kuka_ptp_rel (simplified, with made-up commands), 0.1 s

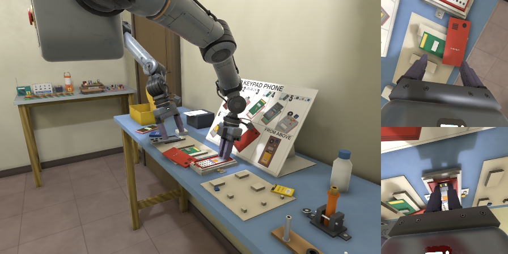R joints 72 -14 -132 34 -61 31 -31, 485 -2 966, -25 0 -97, -1 -100 0, 19. L joints 80 54 -125 121 -31 -26 -118, 355 186 1029, 20 -28 -94, -96 -23 -13, 80. Torso joints 670. Base. Camera -99 -756 1382, 47 83 -30, 86 -50 -2

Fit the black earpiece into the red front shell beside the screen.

R: GRIP(34.1)
